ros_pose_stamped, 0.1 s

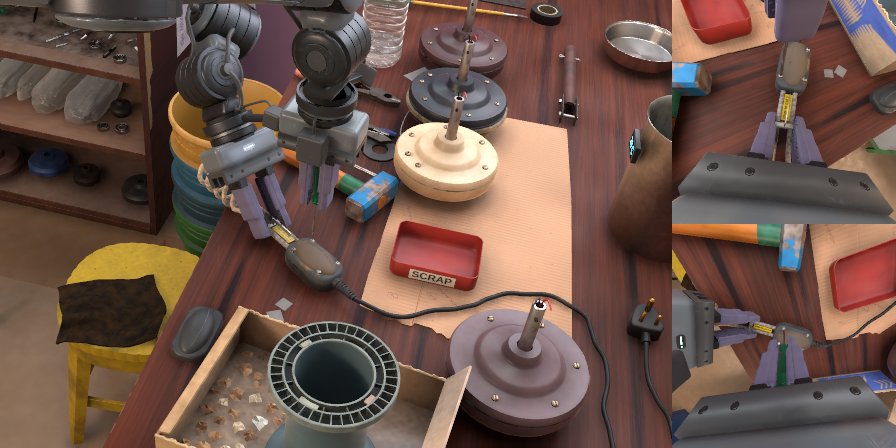R 495 75 111, 0 0 -100, 99 -12 0, 13. L 432 100 21, 53 -36 -77, -56 -83 0, 25. Camera 642 -720 782, -11 74 -66, 97 23 9
right_pose: {position: {x: 0.4954, y: 0.0754, z: 0.1110}, orientation: {x: 0.749, y: 0.662, z: 0.000, w: 0.000}}
right_gripper: {position: 0.0126}
left_pose: {position: {x: 0.4316, y: 0.1004, z: 0.0208}, orientation: {x: 0.898, y: -0.276, z: 0.327, w: 0.100}}
left_gripper: {position: 0.0251}

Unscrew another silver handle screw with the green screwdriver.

right_pose: {position: {x: 0.4957, y: 0.0755, z: 0.1109}, orientation: {x: 0.882, y: 0.472, z: -0.001, w: 0.001}}
right_gripper: {position: 0.0003}
left_pose: {position: {x: 0.4319, y: 0.1002, z: 0.0209}, orientation: {x: 0.898, y: -0.278, z: 0.327, w: 0.101}}
left_gripper: {position: 0.0003}
